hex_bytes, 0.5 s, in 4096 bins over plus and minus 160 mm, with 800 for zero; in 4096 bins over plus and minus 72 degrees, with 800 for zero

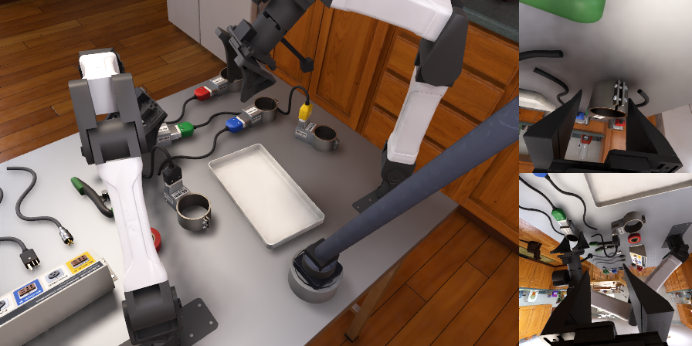R -4 484 684, -60 77 -20, 46 14 -88, 56. L -232 709 758, 47 82 32, -59 3 81, 75. Camera 1533, 5 73 68, 100 -7 0

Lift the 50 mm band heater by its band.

80080080080080080040E80B84686C7DC7EE8072C4
